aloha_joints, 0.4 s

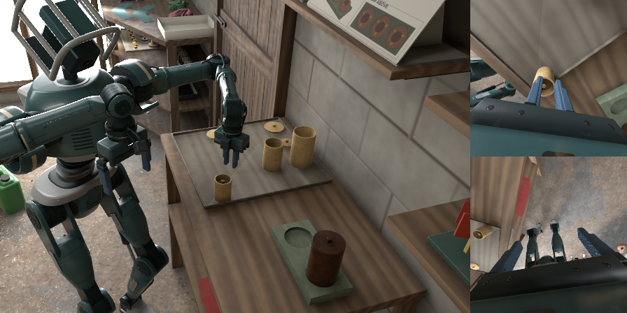R joints 125 35 -95 101 -59 99 -113, 397 -126 357, 0 0 -100, 0 -100 0, 110. L joints 88 75 -89 121 89 -89 141, 372 322 137, 0 0 -100, 100 9 0, 24. Torso joints 419. Base. Camera 1084 -646 1024, -47 66 -58, 79 61 4
[1.531, 1.312, -1.558, 2.110, 1.552, -1.552, 2.456, 0.21, 2.189, 0.613, -1.661, 1.763, -1.022, 1.735, -1.968, 1.00, 0.419, 0.000, 0.000, 0.000]

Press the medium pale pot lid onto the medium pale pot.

[1.538, 1.500, -1.496, 1.944, 1.586, -1.610, 2.092, 0.21, 2.189, 0.612, -1.661, 1.763, -1.022, 1.735, -1.968, 1.00, 0.419, 0.000, 0.000, 0.000]
